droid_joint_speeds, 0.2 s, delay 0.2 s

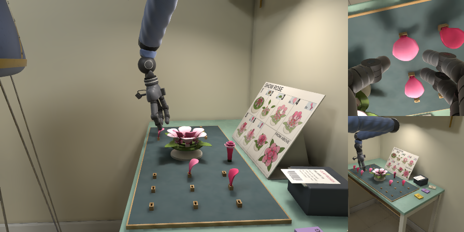R joints 86 10 -113 101 -69 -21 121, 684 86 895, 21 -3 -98, 49 87 8, 47, tips 0 -35 177, 15 34 179, -15 34 178. Torso joints 865. Base. Camera 435 -926 1174, 28 93 -23, 96 -29 -2

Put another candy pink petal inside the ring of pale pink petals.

[-0.05, -0.01, -0.02, -0.04, 0.03, -0.03, -0.04, 0.68, 0.000, 0.000, 0.000, 0.000, 0.000, 0.000, 0.000, 0.000, 0.000, 0.000, 0.000, 0.000, 0.00]
